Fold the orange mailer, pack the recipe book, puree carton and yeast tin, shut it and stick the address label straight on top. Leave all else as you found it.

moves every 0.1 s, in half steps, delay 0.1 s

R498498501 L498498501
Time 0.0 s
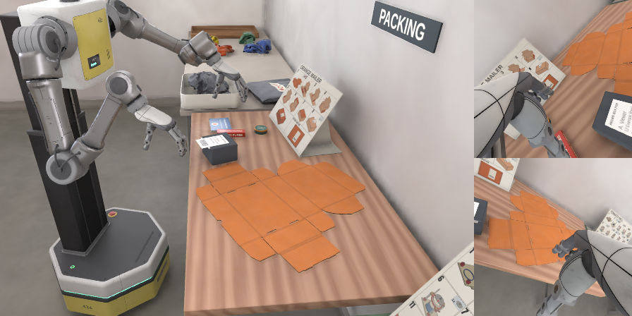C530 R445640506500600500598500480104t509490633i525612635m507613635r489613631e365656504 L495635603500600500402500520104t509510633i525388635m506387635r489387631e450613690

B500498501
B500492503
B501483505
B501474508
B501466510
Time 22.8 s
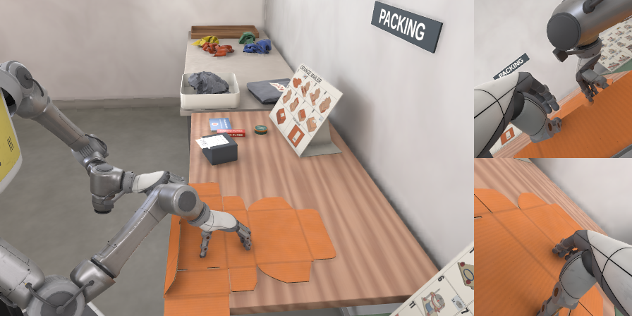C530 R492685443504600500595496531104t509489632i525612635m507614635r489613631e405664380 L462669471567574499426567502026t515469633i525427635m506425635r489424631e369667548

Rt502517504m502498501 L544542504500500518500t498509501i500499500e528494494
L535542504501500517500e520496495
Rt502517504 L530546503501498513500t499508501e513498494
Rm502496501 L529544504501498506500e505500496
Rt502514503m502494501 Lt498510503
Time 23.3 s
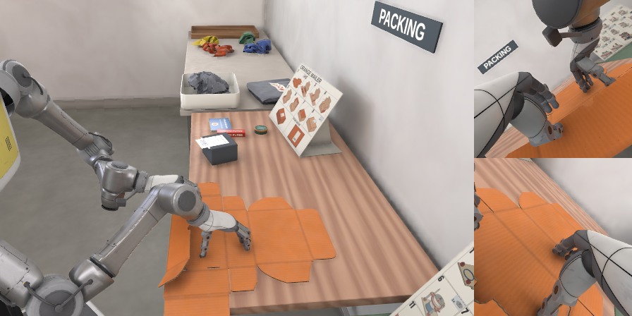C530 R491685443503600500595498532104t509492634i525612635m507616635r489613631e405664380 L466673471557582498418558502028t516469632i525426635m506425635r489424631e374665547

hold
Rt502513503m501493502 Lt498512504
Rt502513503 L522536505t498510503
Rt502512503 L516522510500498491500t499500501i500504499m500502499
Rm501493502 L504506518501498484500t499507502i500498500m500499500r500499500
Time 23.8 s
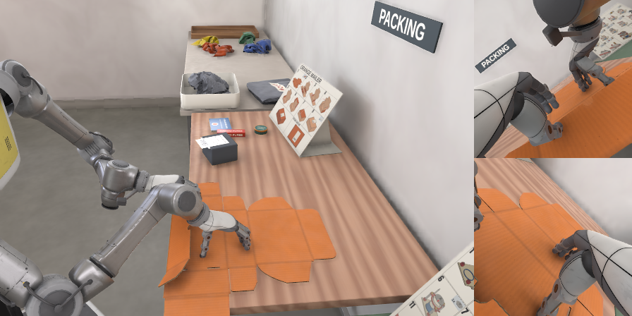C530 R491685443503600500595497532104t509491634i525612635m507614635r489613631e405664380 L466673471557582498418557502027t516469632i525426635m506425635r489424631e375665547

L482488533502496477500t498508503
Rt502513503 L457472545501498473500t498512503i500494501m500496501r500497500
Rm500496502 L436472548500500476500t498511502e428492554
L426478544501500478500i500499500e423486556
Rt502516504m500497502 L420494537501500479500t499506500i500497500m500497500r500497500e416488546
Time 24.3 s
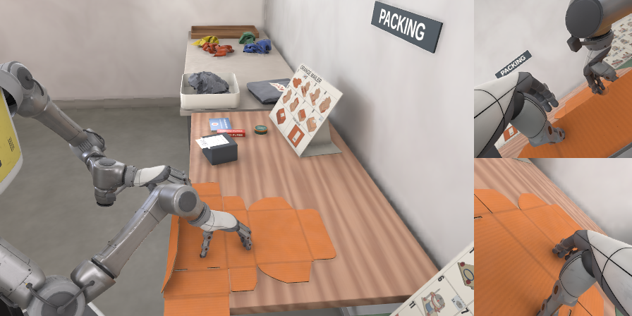C530 R492685443504600500595496532104t509488632i525612635m507611635r489613631e405664380 L455667481571570499430571501043t513481635i525422635m506422636r489421631e360665558

L415506531500500482500e409486541
Rt502517504m500498502 L404506530t500499499e409482541
L398502528502502499500t501496499m500499500r500499500e411472546
L415522520506510513500t500498499i500498500m500497500r500498500
Rm500498502 L438548509509518524500r500498500
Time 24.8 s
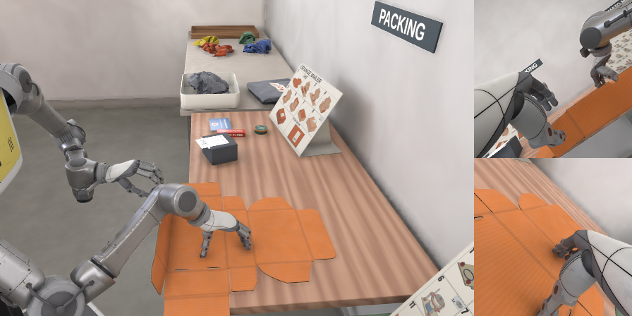C530 R492685443504600500595496532104t509489633i525612635m507612635r489613631e405664380 L433667488576565498435576503046t513481634i525419635m506419635r489419631e342661566

Rt502517503 L456566501512524530500t500502500i500496500m500497500r500496500
L464568499512524530500t500501500i500498500r500498500e499460540
Rm500498502 L473558499510520526500t500502500i500497500m500498500r500497500e508466532
Rt502517504 L482544500508514521500m500498500
L490524498503508512500
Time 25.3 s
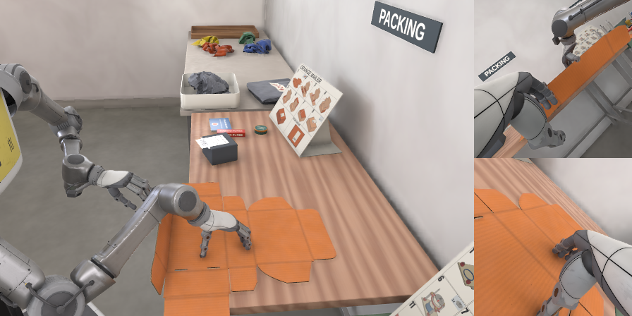C530 R492685443504600500595496532104t509489632i525612635m507612635r489613631e405664380 L422683489558581493422558522051t513483634i525415635m506415636r489415631e337651577

Rt502518504m500499502 L497508499503504505500
L502502499
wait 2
Rm499499502
L505502497
L507502497
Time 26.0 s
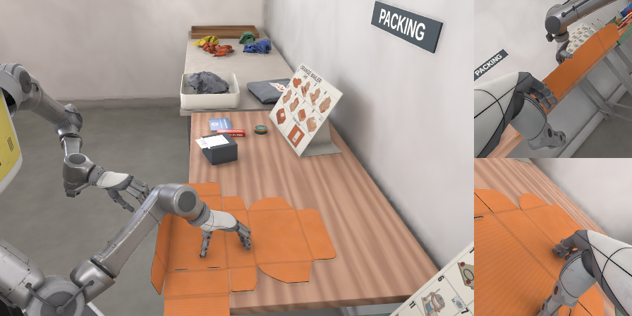C530 R492685443504600500595496532104t509489633i525612635m507612635r489613631e405664380 L421685489555583493420555525053t513484634i525414635m506414636r489414631e337649578

Rt503518504 L507504497
hold
Rm500500501
hold
L505500502
R500544496 L509500515499496498500
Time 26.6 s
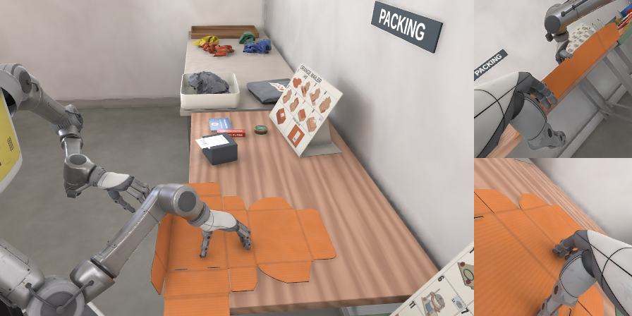C530 R492685443504600500595496532104t509490633i525612635m506612635r489613631e405664380 L422685489555583493420555525053t513484634i525414635m506414636r489414631e338650578

L518500529498492496500
R498546496 L527500543497488495500
L538496548496484495500e500484513
L547492544495482498500e512492507
Rm500501502 L557486533496480500500e527506496
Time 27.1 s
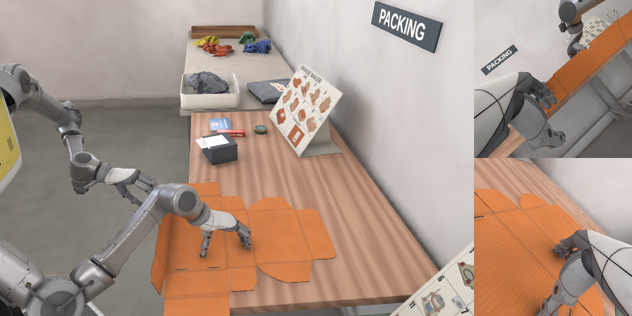C530 R492685443504600500595496532104t509490633i525612635m506612635r489613631e405664380 L428684498558581496420558516053t513484634i525414635m506414636r489414631e336647580

L564482514495480504500
Rt502517504 L566480495495478509500
L565480478495476513500
L558480464493474514500e576558431
Rm500501501 L550482450492472517500e580560416
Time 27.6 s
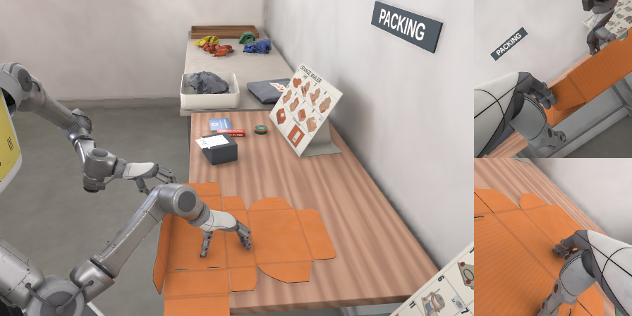C530 R492685443504600500595496532104t509490633i525612635m506612635r489613631e405664380 L442680499553585502415553497052t513484634i524415635m506415635r489414631e347653574

L541484441491472519500t500499500i501500500m500501500r500501500e580560403
L529486435490474520500e574556394
Rm500502501 L520490435489478519500t500498500i501502500m500502500r500502500e565546399
L512492446492486515500t500496500i500502500r500503500
L508494456496492511500t501486498i499507499m500504499r500506500
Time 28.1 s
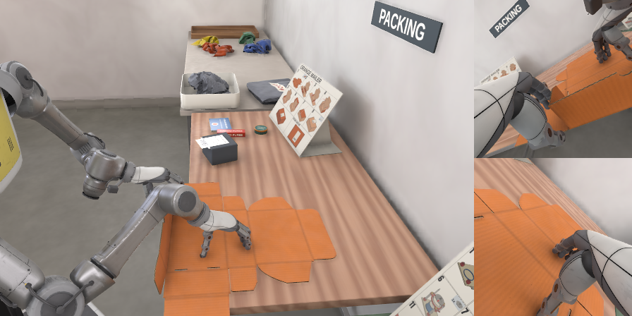C530 R492685443504600500595496532104t509490633i525612635m506612635r489613631e405664380 L449676485538592504411538474049t513482634i525417635m506416635r489415631e366667550

L505498469499498507500t502472493i499515497m500509498
L502500475501502506500t502471492i499515497m500509498r500505500
L500502482500506504500t502471489i499516495m500509497
L500500487501508502500t501476489i499514495m500507498
Rm500503502 L501500488503510501500t500483492i499511496m500504499
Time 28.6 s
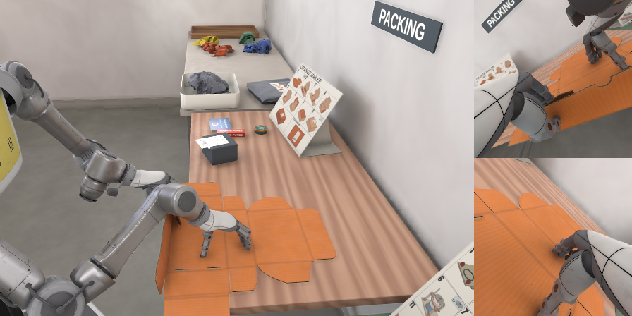C530 R492685443504600500595496532104t509490633i525612635m506612635r489613631e405664380 L449676478532595503409532474008t518455628i523434632m506427632r489422631e371670541

L501498488504512500500t500482493i499515496m500509499r500502500
L501498488503514501500t499484493r500506500
L500498487502514499500t499482492i499517494m500508499r500509500
L499500485502514499500t499482491i499517493m500505499r500508500
Rt502516504 L499502483503514501500t500478489i499520492m500507498r500508500e508488516
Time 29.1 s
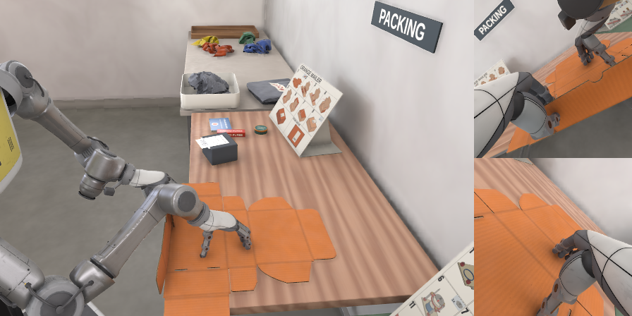C530 R492685443505600500594496532104t509489633i525612635m506612636r489613631e404664380 L448676478533594503407533484001t519452629i523436633m506435632r489429631e371669544

Rm501504501 L500502482503516501500t500476488i499521492m500507498e508488516
L501502484503516501500t503473485m500508497r500504500e507490514
L501502484503514501500t503472485m499508498r500503500e504492514
Rt502516503 L500502482503514501500t503471484i495521491m499508497e505492511
Rm500505500 L500502482503516501500t503471484
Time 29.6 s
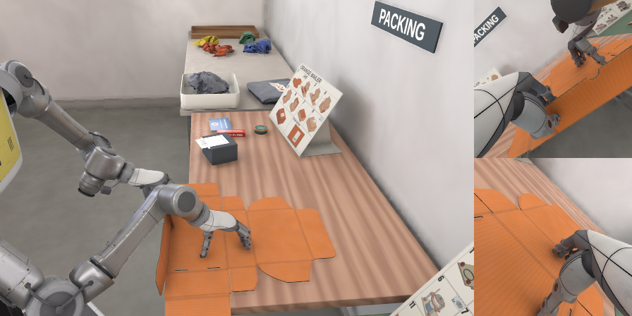C530 R492685443505600500594495533104t509489633i525612635m507612636r489613631e404664379 L447676477533594503406533495000t518453630i526436634m506438633r489437631e372665549

Rt502516503 L501504484503516501500t503471484r500501500
Lt503471484
Lt503471484
Rt502517504 Lt503472484
L502504486t503472483
Rt502518504m500505501 Lt503471483i499523490
Lt503473484i499522490m500507497
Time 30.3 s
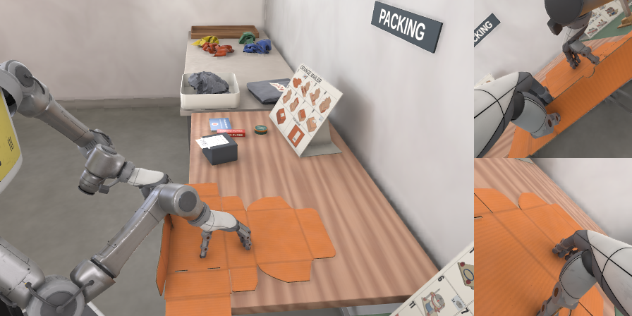C530 R492685443504600500594496533104t509489632i525612635m507612635r489613631e405664379 L447676476533594502406533501000t518452630i523435634m506438633r489438631e372664551

Rm499506501 L504504485498498501500t502475486i497521491m500506497
L504504485496496502500t501482492i495514495m500503499
Rt503519504 L505504487496494502500t500494498i500504499m500501500
L506504490496492502500t500501500i503499500m500499500r500499500
L507504492498492501500
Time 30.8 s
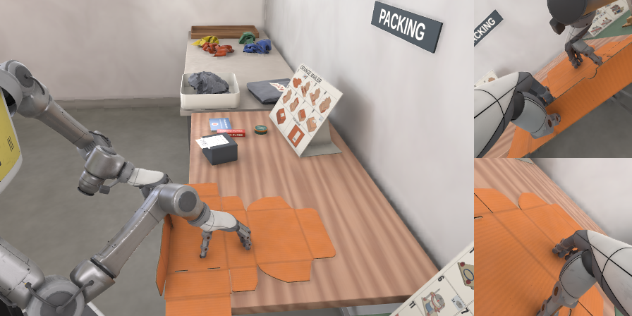C530 R492685443504600500594496533104t509489633i525612635m507612635r489613631e405664379 L447675476533594502406533496001t518454631i525435635m506438633r489438631e372665549

Rm499506501 L506506493497490499500t500499499m500500499
Rt503519504 L505506497497490499500
L507504501496490500500t500501499i500497500m500497500r500496500
Rt503518504 L508502503496490500500t498510501i500492500m500491501r500491500
Rt502517504 L508502503496488502500t498509502i499494500m500493501r500493500
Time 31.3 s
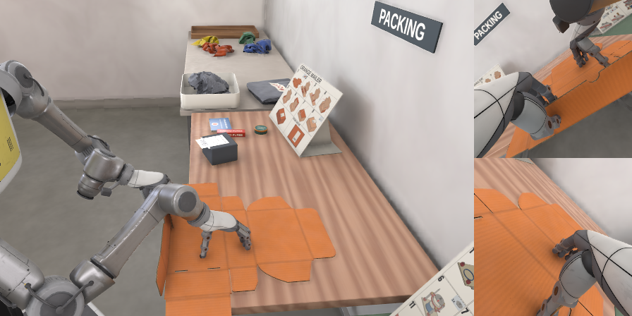C530 R492685443504600500594497533104t509490633i525612635m507613635r489613631e405664380 L448676476533594503406533487005t518456631i528434635m506436633r489436631e372668545

Rt502516504 L509504505498488501500t497514503i499492500m501493501r500493500
Rm498506501 L507504506497488499500i498493500m501495501r500496500
L506502508497488499500t498509501i497490500m501493501r500493500
L506502508496488500500t499504501i497494501m500496501r500497500e503502492
L507502510497490499500t499505501i499496501m500495501r500495500
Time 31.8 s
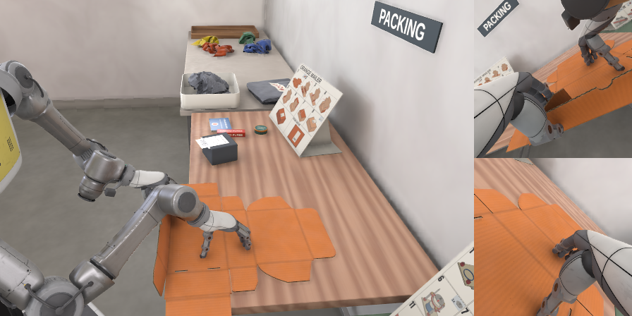C530 R492685443504600500594496533104t509490633i525612635m507612635r489613631e405664379 L449676477533594503409533476033t515472633i525421635m507425635r489426631e371670541

L507502514499494498500t499504500i501500500m500496500r500496500
L507504519501498497500t499506500i501498500m500494500r500493500
Rm498507501 L504504522503500496500t500502500i501501500m500498500r500498500
L500506533505504491500t499504500i500497500m500496500r500496500
L495508542506510489500m500498500r500498500
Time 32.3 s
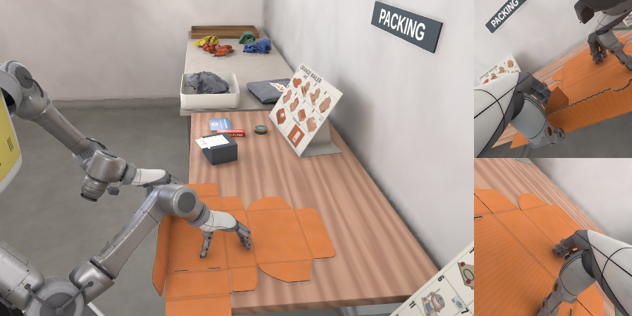C530 R492685443505600500594496533104t509490633i525612635m507612636r489613631e405664379 L449676481535594504411535472046t514479634i525417635m507418635r489418632e370669543

Rm498507500 L493510545507514488500t499505500i500496500m500496500r500496500
L495510540506514490500i500498500m500498500e464470565
Rt502515503 L500508524504508494500i500500501
Li500501500
Rt502515503m498507500 L504502500
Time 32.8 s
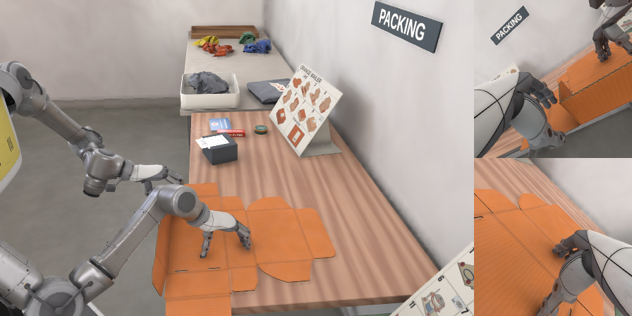C530 R492685443505600500594496533104t509490633i525612635m507613636r489613631e404664379 L448677491544590505412544482054t513484634i525414636m507414635r489414632e361664558

L504500500500500500500
R498544496 L505500502500502500500i500499500m500499500r500499500
Rm499502500 L513498509502510499500
Rt502517504m499501501 L523496520503518496500t500502500i500498500m500498500r500498500
L532492531502530495500i500498500r500498500
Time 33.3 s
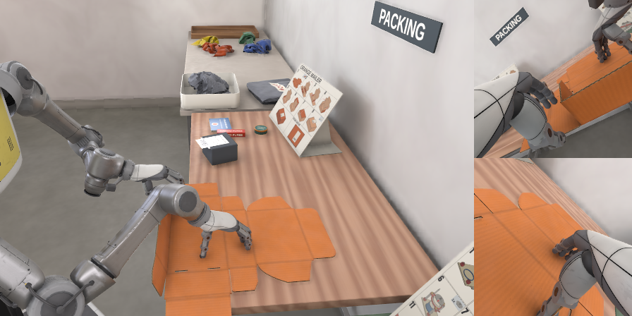C530 R492685443503600500594497533104t509489632i525612635m506616635r489613631e405664380 L449677491544589505412545485054t513484634i525414635m507414635r489414632e361663560

R496538495m499500501 L538490539502536495500
R489510494t503518504m499499501 L544488541504540494500t500502500i500497500m500498500r500497500e501414586
R474486497 L546488540504540494500i500498500r500498500e501412577
R444482522t502514503m500495502e482510491 L544486537504540494500t499503500i500497500m500497500r500497500e501418564
R413486550504502498500t501507501m501496500e479512497 L539482532503540492500t500502500i500499500m500499500r500499500e502428547
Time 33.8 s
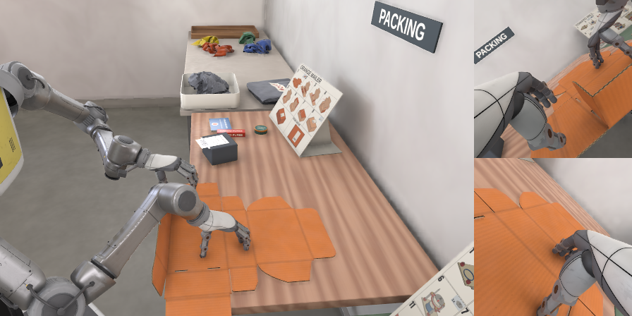C530 R490684443502600500595499533100t510498635i525612635m505617635r489613631e404665379 L459674500548587493414549513060t512487634i525411635m507411635r489410632e361645578

R396496562500498500500t499491498e484508499 L541482525503540492500t499503500i500497500m500497500r500497500
R406502559t498486497e491506504 L546488518503542492500i500499500m500498500r500498500
R445514534t498487497e492504502 L554490508503542492500t499504500i500496500m500496500r500496500
R479522512 L558492501504540494500t500502500i500498500m500498500r500498500
R496516497 L560490496506540493500t499503500i500496500m500497500r500497500
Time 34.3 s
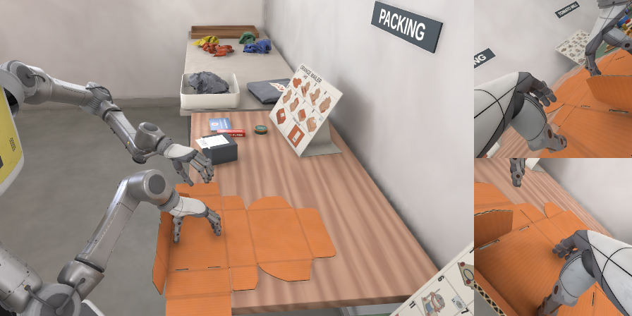C530 R470684456503600500594497533104t509492634i525612635m506612635r489613631e400667379 L473671505549584477429553546068t512491634i525407636m507407635r489406632e368628587

R498508496501500502500t500498500 L557490495504540494500i500498500
L557490495504540494500t499503500i500497500m500497500r500497500
L558490497504538494500
Rt500498499 L559490494504538494500t499503500i500497500m500497500r500497500
L557490493504538494500m500497500
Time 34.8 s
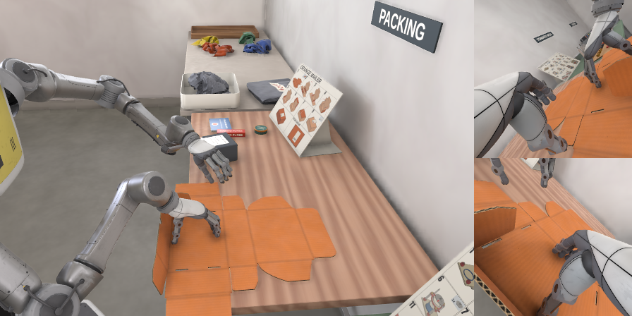C530 R470685456503600500594497533104t509491633i525612635m506612635r489613631e400667379 L486669504544583465451554568075t511494634i525403636m507404635r489403632e382622584

Rm501501500 L546490494504532494500t500503500i500497500r500497500
Rt500497499m501501501 L531492496503524496500
L514496498i500499500
L505496497
R496508497 L499500498500500500500
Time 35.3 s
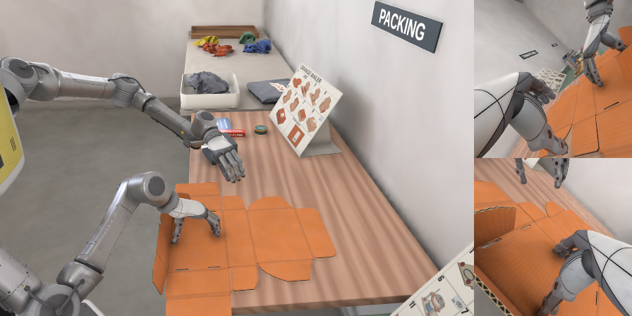C530 R470685456503600501594497533104t509491633i525612635m506612635r489613631e400667379 L497667503538582457471555579081t511498634i525400636m507401635r489400632e396618577

Rt500496499m501502500
hold
hold
hold
L496498497
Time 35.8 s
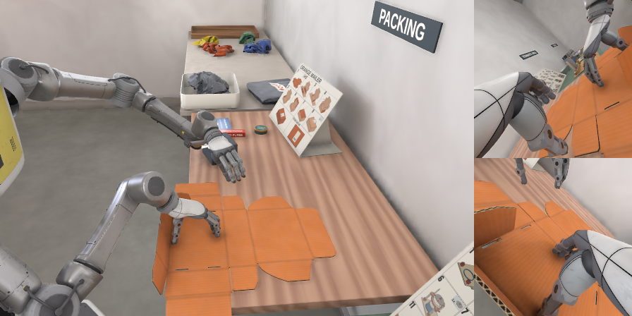C530 R470685456503600501595497532104t509491633i525612635m506612635r489613631e400667379 L497667503538582457471555579081t511498634i525400636m507401635r489400632e396618576

L495498498
Rt499496498 L495498498
hold
hold
hold
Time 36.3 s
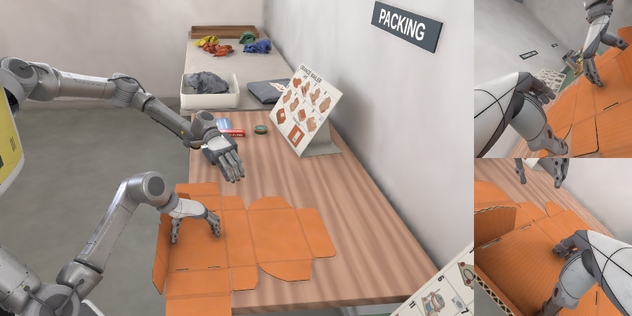C530 R470685456503600501595497532104t509490632i525612635m506613635r489613631e400667379 L496667503538582457471555579081t511498634i525400636m507401635r489400632e395618577

hold
Rm501502501
hold
Rt500498500
Rt500499500
Rt500500501
Rt500501500
Rm501502500 Le507484501
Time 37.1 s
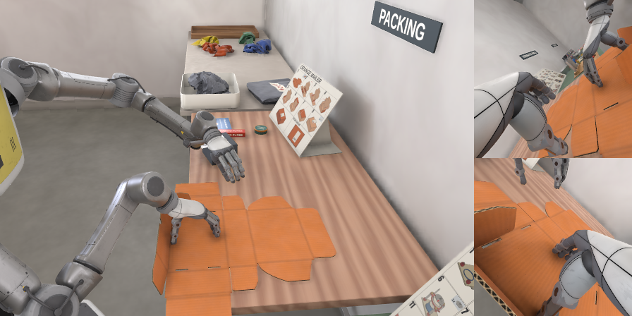C530 R470685456503600501595497532104t509489633i525612635m506613636r489613631e399668378 L496667503538582457471555579081t511498634i525400636m507401635r489400632e396618577

Rt500501500 Le513466505
Le518456505
Le519454502
Le518456500
Rt500499500 Le522452499
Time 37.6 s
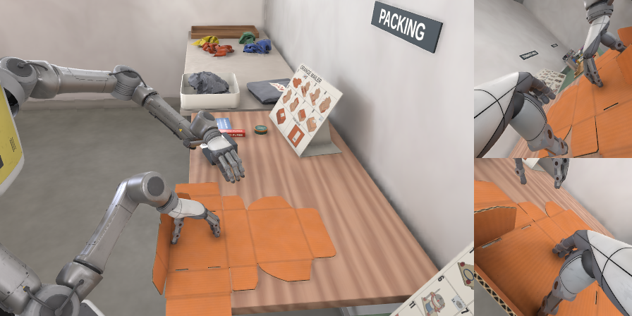C530 R470685456503600501595497532104t509491633i525612635m506613635r489613631e399667379 L496667503538582457471555578081t511498634i525400636m507401635r489400632e399608578

L499498498e521454497
Le514470496
Rm501502500
hold
hold
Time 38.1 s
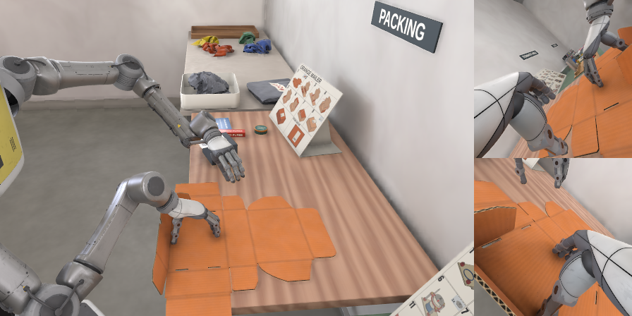C530 R470685456503600501595497532104t509490633i525612635m506613635r489613631e399667379 L496667503538582457471555579081t511498634i525400636m507401635r489400632e401602578

L499502498
R498506501501500493500 L500514500
R497504504503500483500 L501528502
R492502502502500475500 L501536502
R491500500502500472500 L500534500
R488500499503500470500t500503501m500499500 L500524491499500498500
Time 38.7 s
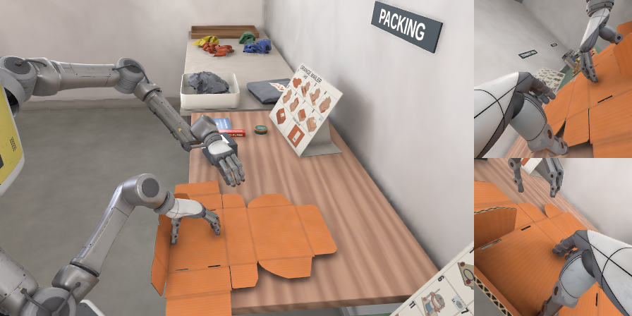C530 R470684457515599501593485532104t508487632i525612635m507615635r489613631e395670376 L497673504538582457471555579081t511498634i525400636m507401635r489400632e402606576

R490500498504500471500t501504501 L503514483496500497500
R492502497504500480500 L505508473491500495500
Rt501505501m500498500 L504508467489500496500
L503510470489500496500
R502504499501502502500t501506502m499498500 L503506474i500501500m500501500r500501500e508518485
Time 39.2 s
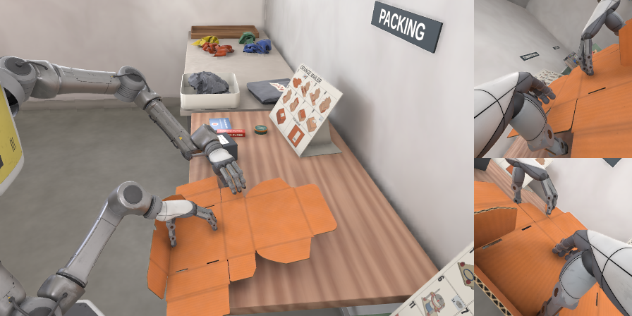C530 R469683457531595503590470533104t509488632i525612635m507615635r489613631e391672374 L498676499539579453472559576081t511498634i525400636m507401635r489400632e403612574

R502506499501502506500t501507502m499498500 L499502485t500499500e509506491
R504506500501500515500t501508502m499497500 L498496490t500489500i499506500m500504500r500506500
R508508498498500525500t501509502 L497496493504502498500t501473499i499514500m500508499
R511510499497502532500t501509503m500497501e538480520 L497496493506502499500t502467498i499516500m500509499
R509514500497502530500t501510503 L498496490507502501500t501468496i499515499m500508499
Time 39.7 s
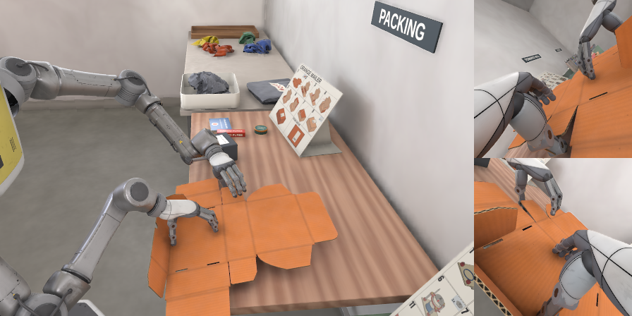C530 R469684457520598502592481533104t509488632i525612635m506613634r489613631e394671376 L498677496540577451474561575069t512492634i524407636m507405635r489404632e403614572

R506518499498502525500t501511503 L497496488505502502500t498510500i501495500m500500501r500502500
R504520498500502518500m500498501 L496494491504502500500t496523501
R501524497499500512500t502512503 L495494494507502501500t497519501i501498500m500505501r500510500
R501526497 L502494490511508508500t498511499i500501500m500503500r500505500
L508492483513512518500t500502500i500501500m500501500r500500499
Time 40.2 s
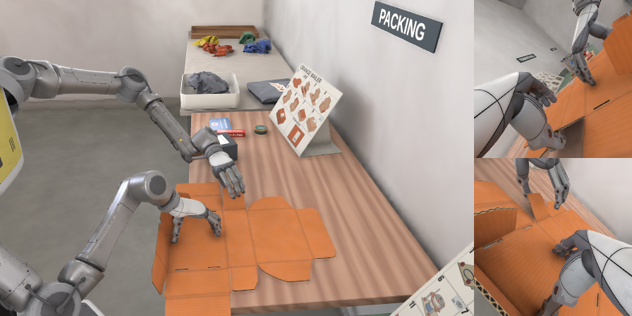C530 R470685457502600500594498533104t509490633i525612635m506614634r489613631e400667380 L497676494539580454475557578064t512490634i525410636m507410635r489409632e405611572

Rm500496503 L509488478516516519500t500499500i500501500m500501500r500499500
L506486475518516516500t501488500i500506500m500503500r500504500
L504484471519516513500t502472497i499514498m500508498r500509500
Rt502512503m501497503 L505484469519516513500t502469495i499515497m500508498r500507500
Rm501497503 L505486464520514515500t503465491i499517496m500509498
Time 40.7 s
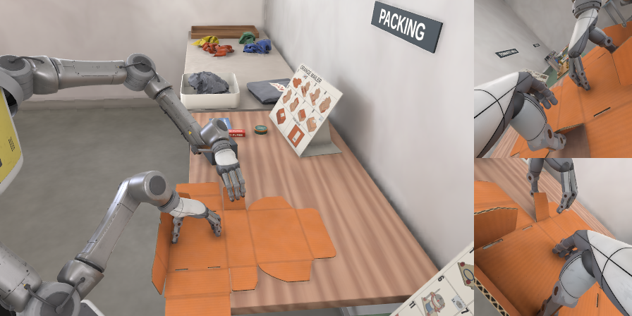C530 R470685457503600500594497533104t509489633i525612635m506613634r489613631e400667380 L498674490523590462479542588050t513483634i524419635m507416635r489415631e417596564

Rt502513503 L506490462522508514500t500480494i499509498m500505499
R498526496m501498503 L506494462519506513500t497514504i501491503m500499502r500502500
Rm500498503 L506498462517506512500t496520506i501490503
Rt502513503 L506506462514506511500t497514505i501493503r500505500
Rm500497503 L505514460511506510500t499504501m500501500r500501500
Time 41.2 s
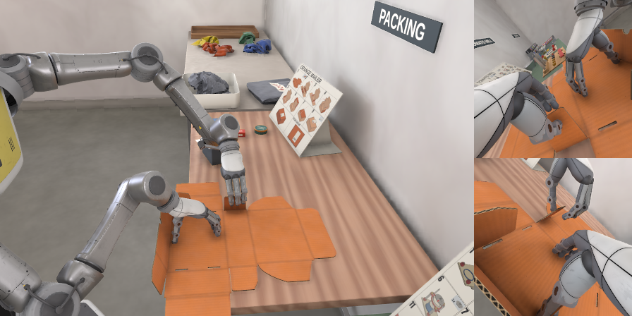C530 R470685457503600500594497533104t509490633i525612635m507613635r489613631e400667380 L498672481509597476483525595031t515471633i524424635m507422635r489420631e427585550

Rt502512503 L505524460508504507500t500499500i501500500m500501500r500504500
Rt502511502 L505532460504502505500t500501500i500501500m500503500r500501500
Rt501510502 L505542464
L503544470
Rt501509502 L500532482500500500500
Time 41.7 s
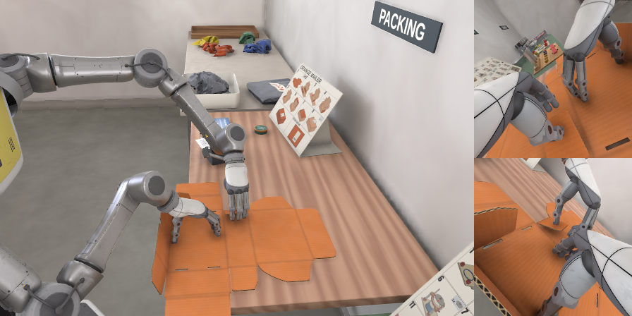C530 R470685457503600500594497533104t509490633i525612635m506613636r489613631e400667380 L499678471503598483485518597035t514475634i525425636m507424635r489424631e433587538

Rt501508502 L500510496
L499498503
Rt501506501 L500486509i500499500
Rt501505501m501498502 L499468522
L497458537t500501501i500498500m500498500r500498500
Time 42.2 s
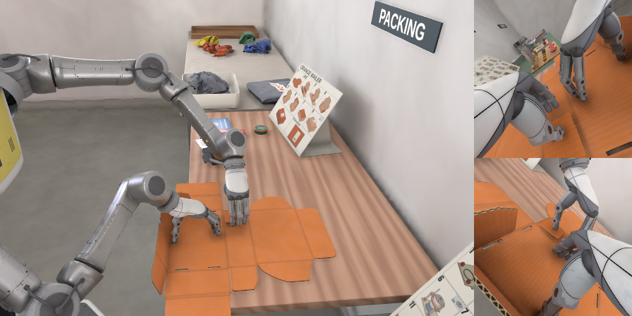C530 R470685457504600501594496533104t509489632i525612635m506612636r489613631e400667379 L499680470503599483485517597034t514475634i524425636m507424635r489424631e433589536

L495464542496498495500t500502501i500498500
L496476537492496493500t500502500
L496486535489496492500t499504500i500497500m500497500r500497500
Rm501499501 L496492535489494492500t500500499i500500499m499500500r500501500
L496498535487494491500t500503500i500497500m500497500r500497500e475518545
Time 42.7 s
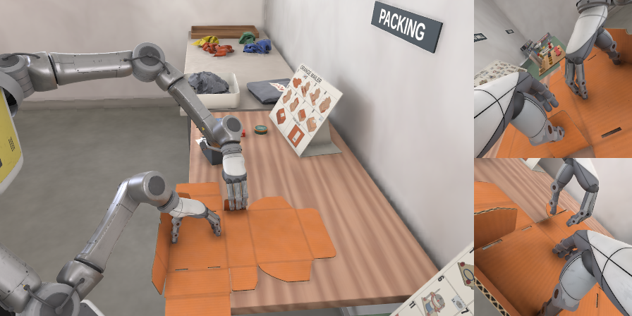C530 R470685457504600501594496533104t509489632i525612635m507612636r489613631e400667379 L499672479508597479483522596039t514477634i525422636m507422635r489421631e428584547

R498524496 L495498531487496491500t500501500i500499500m500499500r500499500
R493504494 L489484519491498495500t499504500i500496500m500496500r500495500
R490484487499498507500t501507502i500499501m500497503r500498500 L483466506t500501500i500499500m500499500r500499500
R500474458503488501500m500496502r500499500 L478456495500498500500t499504500i500496500m500496500r500496500
R514468423509476491500t500500501i500497501m500496500r500497500 L473458490500496500500t500501500i500499500m500499500r500499500
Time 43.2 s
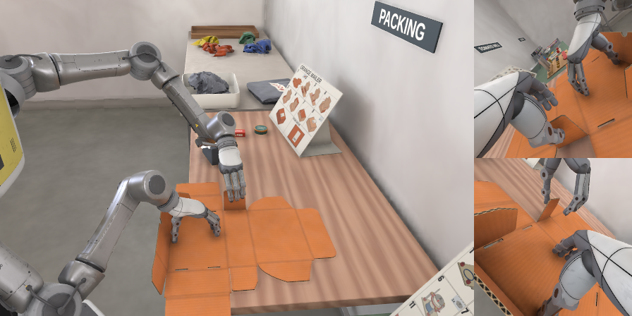C530 R469684456501600500594499533103t509493633i525612635m507613636r489613631e400668379 L497669485514595471482531593045t514480634i525419635m506418635r489418631e422584558

R523470403511470486500t500498500m500499498e489478382 L471468481501490502500t499504500i500496500m500496500r500496500
R526472400511468481500t500499500m500501498 L473482475503482505500t500501500i500499500m500499500r500499500
R527474403511468481500m500503499r500498500 L472498469503472507500t499504500i500496500m500496500r500496500
R528476405512468483500t500507501i500496501m499500500r500497500 L470510465504466509500t500501500i500499500m500499500r500499500
R528474405512468483500t500500499i500499500r500499500 L468514460506464508500t499504500i500496500m500496500r500496500
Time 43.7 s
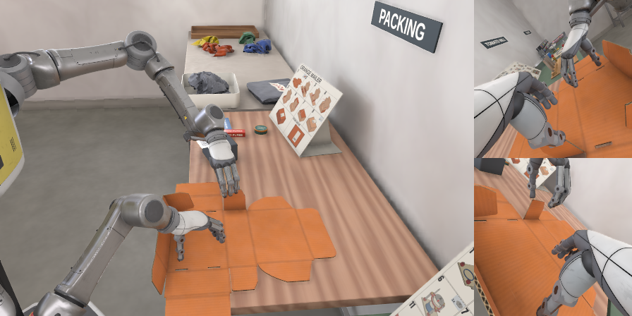C530 R476676433514598511580482557100t509494634i525609636m507611635r489609631e395660346 L490663480515596475466528590053t513484634i525414635m506414635r489414631e418579564

R529474402511468481500t500502500i500497500m500495500r500497500 L468514460506462508500t500501500i500499500m500499500r500499500
R529474402511468481500t500499499 L467516458504462509500t499504500i500496500m500496500r500496500
R528476405511470481500t500508501i500497500m500498500r500496500 L468518460504462509500t500501500i500499500m500499500r500499500
R530476409512470483500t501524501i499489501m500495500r500498500 L471518461506462508500t499504500i500496500m500496500r500496500
R532480418510468484500t500501500i500500499m500497500r500497500 L473520462506462508500t500501500i500499500m500499500r500499500
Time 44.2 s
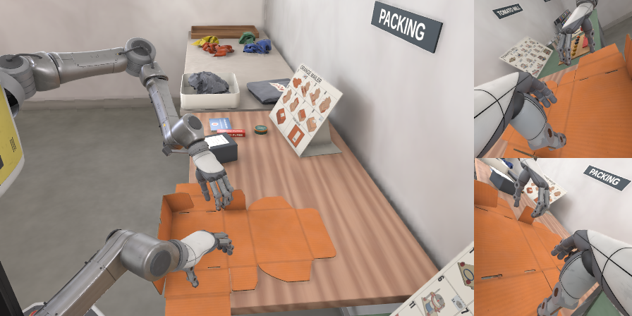C530 R483670411524594524559466573091t510498634i525605636m507606635r489605631e391646324 L483667471513598484438521576060t512487634i525411635m506411635r489410631e417585565

R542482447509468482500t499497499i500502499m500499500e529422462 L473522462506460508500t499505500i500496500m500496500r500496500
R551488481511470481500t499501499i500498500m500497500r500497500e544462504 L475526465506460508500t500502500i500498500m500499500r500499500
R561494522512470483500t500497499i500499500m500499500 L478528466506462508500t499505500i500495500m500496500r500495500
R565498549510470484500t500499500r500498500 L478532468504462509500t500502500i500498500m500498500r500498500
R555500556508472485500t499495499i500500499m500498500 L478532468504462509500t499505499i500495500m500495500r500495500e527536445
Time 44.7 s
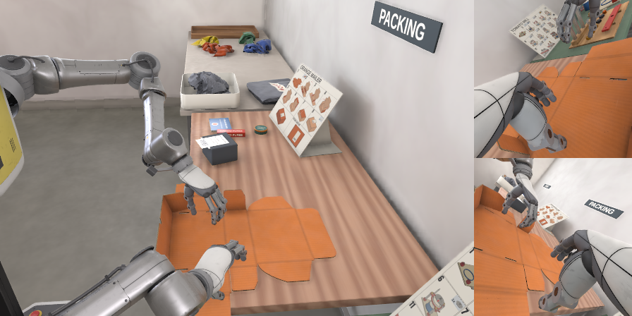C530 R496667401530587540532451581078t511507634i524600636m507602635r489601631e399631317 L477673462509599493415512551068t512491634i525407636m506407635r488407631e422595557

R541498545506480489500 L478532468506462508500t500502499i500498500m500497500r500498500e529530440
R520498524504488494500 L476532467506462508500t499505500i500495500m500494500r500495500
R504500509501496497500 L477532469506464508500t499507500i500493500m500493500r500493500
R496498502 L486530480504478505500t498510500i500490500m500490500r500490500
L494526492503492501500t498510500i500489500m500489500r500489500
